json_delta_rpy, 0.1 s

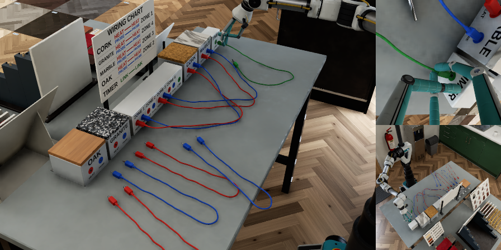R 733 -595 46, 44 -5 -89, 89 -9 45, 25, tips 0 37 173, 8 -6 198, -7 -6 198. Base. Camera 283 1056 936, 27 -73 -62, -94 -35 0

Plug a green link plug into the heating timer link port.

{"arm": {"position": {"x": 1.6, "y": 0.2, "z": -0.2}, "index": {"index_x": 3.0, "index_y": -0.3, "index_z": 1.6}, "middle": {"middle_x": -3.6, "middle_y": -0.6, "middle_z": 1.5}}}
